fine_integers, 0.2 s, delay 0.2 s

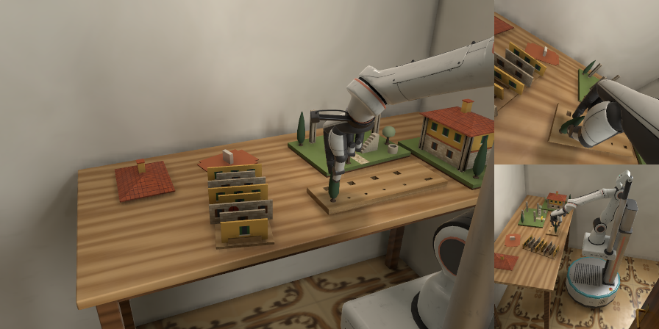R 473 35 108, 0 0 -100, 96 -27 0, 4, tips 22 48 176, 22 86 178, 9 61 101, -14 57 90, -30 57 80. Base. Camera -329 565 621, 84 -30 -46, -35 -94 -3
47260,3466,10838,25015,18974,26,395,2161,4813,17635,2225,8603,17771,912,6074,10107,-1381,5680,8994,-3005,5659,8046,0,0,0

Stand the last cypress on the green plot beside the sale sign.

47462,3373,13549,25015,18971,33,0,2223,5529,17437,2298,7959,17579,919,6123,9423,-1373,5781,8352,-2986,5821,7547,0,-3,0
